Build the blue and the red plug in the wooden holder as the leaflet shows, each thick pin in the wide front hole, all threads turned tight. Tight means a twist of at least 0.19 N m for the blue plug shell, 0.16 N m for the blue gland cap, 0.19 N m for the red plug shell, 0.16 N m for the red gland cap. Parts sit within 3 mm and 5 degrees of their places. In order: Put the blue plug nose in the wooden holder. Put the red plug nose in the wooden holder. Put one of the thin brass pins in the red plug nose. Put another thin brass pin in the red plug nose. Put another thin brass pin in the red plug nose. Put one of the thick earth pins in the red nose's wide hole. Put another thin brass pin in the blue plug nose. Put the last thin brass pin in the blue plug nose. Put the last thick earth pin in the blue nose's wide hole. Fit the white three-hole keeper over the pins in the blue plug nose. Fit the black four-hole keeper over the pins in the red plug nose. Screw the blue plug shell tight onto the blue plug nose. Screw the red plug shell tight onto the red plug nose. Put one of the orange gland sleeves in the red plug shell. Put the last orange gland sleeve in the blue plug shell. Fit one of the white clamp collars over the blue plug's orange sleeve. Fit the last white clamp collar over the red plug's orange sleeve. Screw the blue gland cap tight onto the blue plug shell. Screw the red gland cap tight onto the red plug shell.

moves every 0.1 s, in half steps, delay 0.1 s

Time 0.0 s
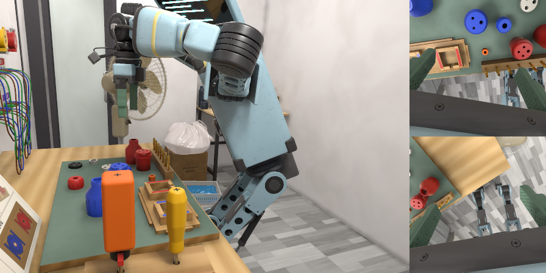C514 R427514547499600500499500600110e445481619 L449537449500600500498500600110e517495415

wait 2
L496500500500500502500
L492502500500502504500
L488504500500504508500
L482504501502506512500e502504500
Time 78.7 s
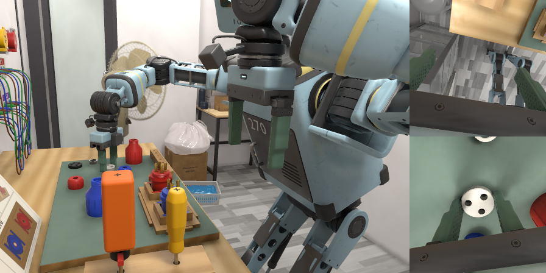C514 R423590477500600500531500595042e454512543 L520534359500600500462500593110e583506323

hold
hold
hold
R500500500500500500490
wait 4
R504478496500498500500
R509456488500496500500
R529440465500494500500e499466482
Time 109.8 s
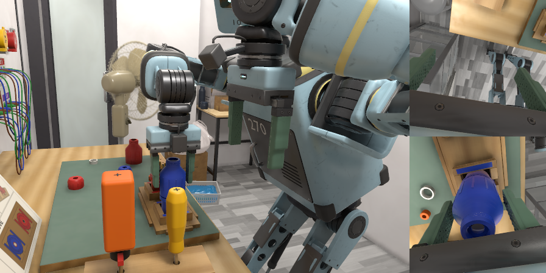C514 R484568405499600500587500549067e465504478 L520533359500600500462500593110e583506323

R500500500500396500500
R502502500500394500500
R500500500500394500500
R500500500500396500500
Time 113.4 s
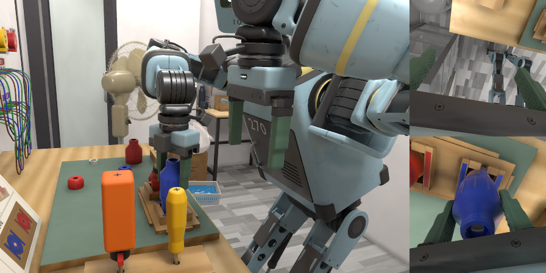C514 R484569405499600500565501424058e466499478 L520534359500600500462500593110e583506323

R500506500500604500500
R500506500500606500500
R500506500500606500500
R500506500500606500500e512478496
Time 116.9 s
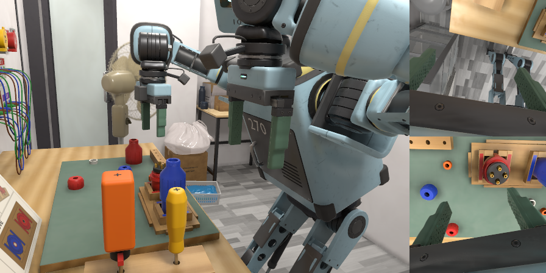C514 R465548443500600499565500424078e457489517 L520534359500600500462500593110e583506323

R461512582500416500500
R459514582500416500500
R461518582500416500500e507526578
R461518580500416500500
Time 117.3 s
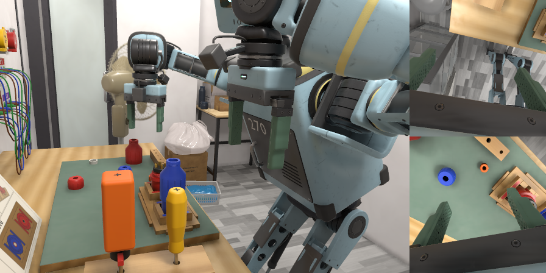C514 R456552464500600500599500486078e456498540 L520534359500600500462500593110e583506323

R461520578500416500500
R461522578500416500500
R461524580500414502500
R463528578500416500500e527522567
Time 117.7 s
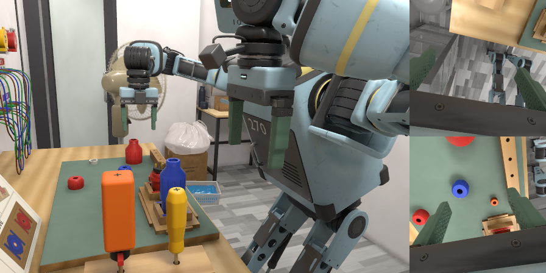C514 R448556479500600499591500541078e458504553 L520534359500600500462500593110e583506323

R463532576502418500500
R465536570500426502500
R474538551500448500500
R483532533502470500500
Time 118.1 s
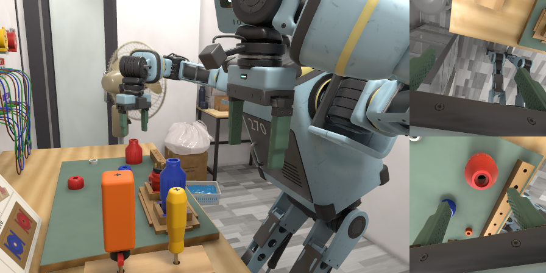C514 R440564495500600499555501584078e464510567 L520534359500600500462500593110e583506323

R493518514
hold
R500500500500500500500
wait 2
R502520500
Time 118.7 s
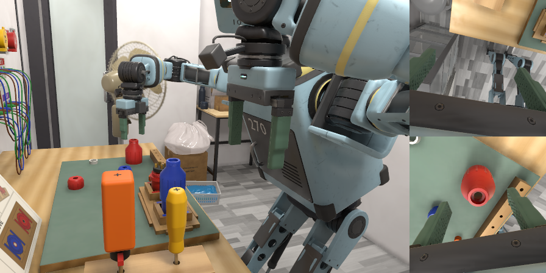C514 R439567498500600500547500588078e466512569 L520533359500600500462500593110e583506323

R504542500
R502560500
R500564500
R500558500
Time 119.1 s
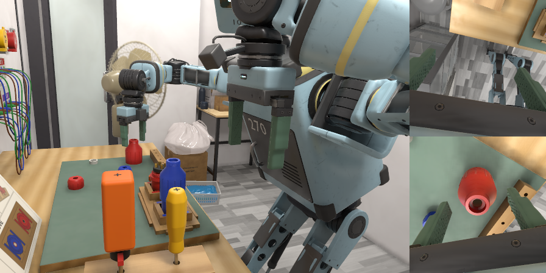C514 R439577498500600500547500588078e465517569 L520534359500600500462500593110e583506323

R500542500
R500522500
hold
hold
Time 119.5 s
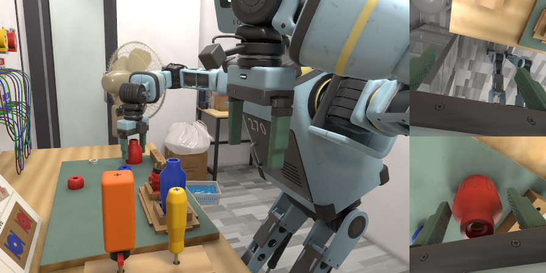C514 R439584498500600500547500588078e465519569 L520534359500600500462500593110e583506323

R500500500500500500476
hold
hold
hold
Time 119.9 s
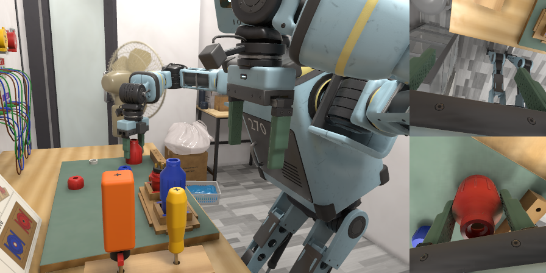C514 R439584498500600500547500588058e465519569 L520534359500600500462500593110e583506323

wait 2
R502480496500494500495e500486500
R506458488500484500500e498478498
R517438467500460500500e489472482
R530430443500436500500
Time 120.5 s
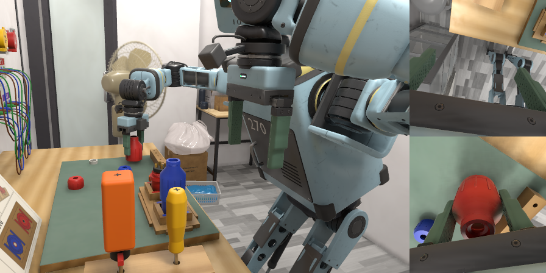C514 R440579496500600500538500592058e464515567 L520534359500600500462500593110e583507323

R539432424500424500500
R546442412500418500500
R548452406500418500500e467470417
R550460404500418500500e470470413
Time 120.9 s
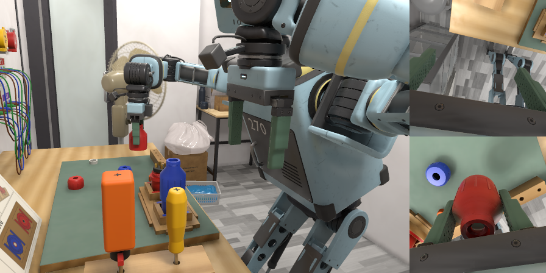C514 R449564479499600500481500598058e457508552 L520534359500600500462500593110e583506323

R552466402500416498500e474476403
R552472402500418498500
R552478400498418500500
R552482398498418500500
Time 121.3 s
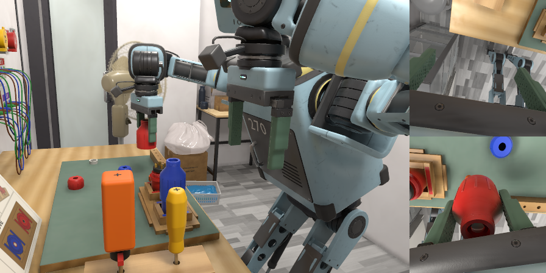C514 R461557457500600501426499567058e452505530 L520534359500600500462500593110e583506323

R552492402500422500500
R546500410500430500500e506496402
R533512435498450500500
R520518461498474500500
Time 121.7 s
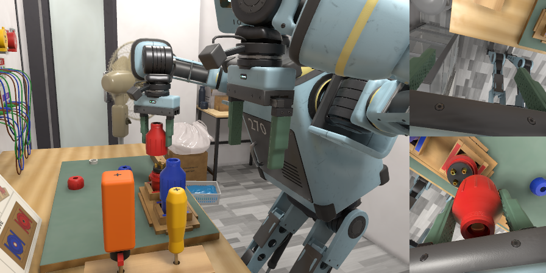C514 R470556438500600501403499523058e453504512 L520534359500600500462500593110e583506323

R509514486498490500500
hold
hold
R498500500
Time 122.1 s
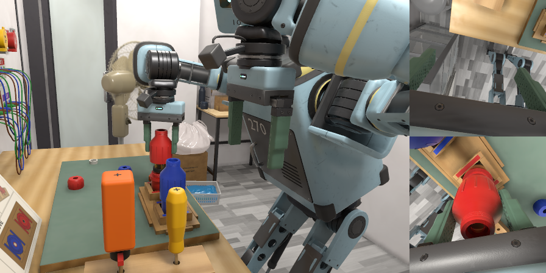C514 R473559433499600500400499510058e453506507 L520533359500600500462500593110e583506323

hold
R500506502
R500512502
R500514500
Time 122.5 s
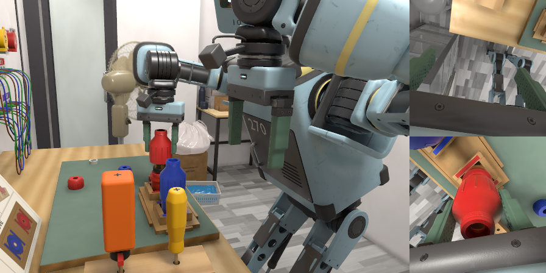C514 R473560433499600500401499510058e453506507 L520534359500600500462500593110e583506323

R500516500
R500524500
R500530500
R500526500
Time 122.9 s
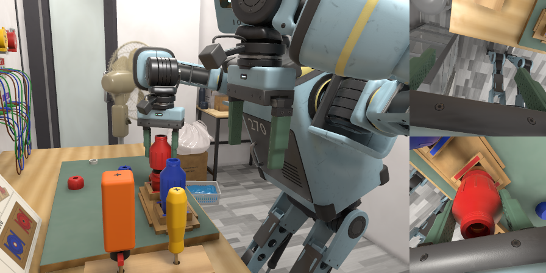C514 R473564433499600500401499510058e453509507 L520534359500600500462500593110e583506323

R500520500
R500510500
R500508500
hold
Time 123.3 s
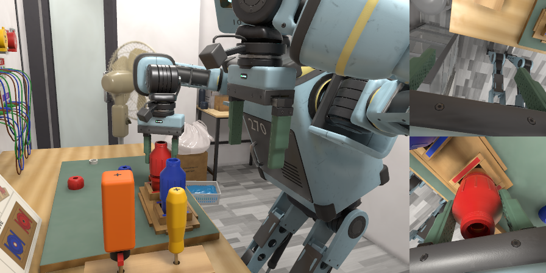C514 R473567433499600500401499510058e453510507 L520533359500600500462500593110e583506323

hold
R500508500500544498500
R500508500500590498500e500494502
R500508500500604498500
R500508500500604498500
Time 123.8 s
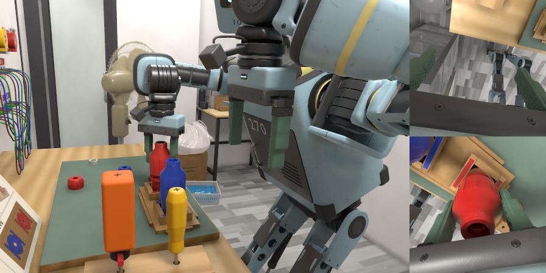C514 R473567433499600500409499542058e453509507 L520534359500600500462500593110e583507323

R500508500500606500500
R500508502500608500500
R498508502500608498500e502490500
R498506502500606500500
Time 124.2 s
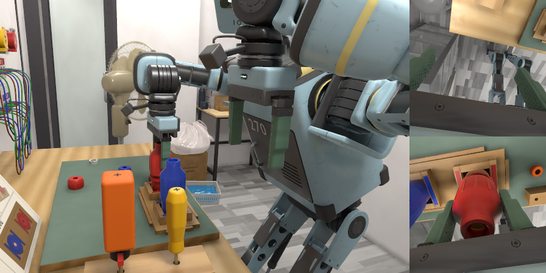C514 R473567433499600500466499594058e453508506 L520534359500600500462500593110e583507323

R500506502500606500500
R498506502500606500500
R498506502500606500500
R498506502500606500500e502486502
